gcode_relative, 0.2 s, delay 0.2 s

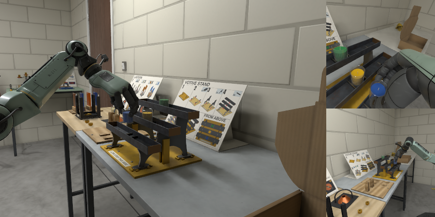R 493 135 171, 37 18 -91, 49 -87 3, 35, tips 19 26 149, 30 80 150, 8 80 150, -13 52 67. Base. Camera 296 -689 329, 37 91 -18, 93 -38 1

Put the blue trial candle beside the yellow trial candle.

G91 G1 X0.2 Y-0.2 Z-2.0 A0.2 B0.1 C-0.1 S20.4
